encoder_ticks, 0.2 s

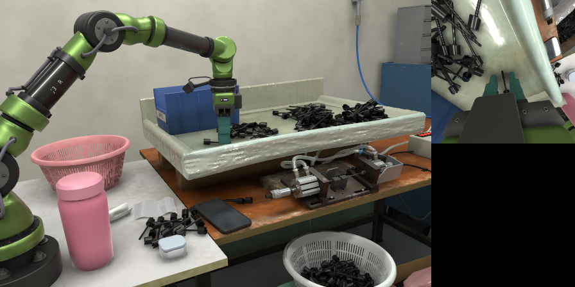R joints 30 42 3 64 -27 90 11, 466 -248 154, -1 3 -100, -91 -41 0, 28. Camera -383 -579 403, 89 37 -28, 37 -93 -6
2388,2524,2077,2774,1737,3077,2174,28

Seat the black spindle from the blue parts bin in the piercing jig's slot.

2389,2529,2078,2773,1739,3072,2174,28
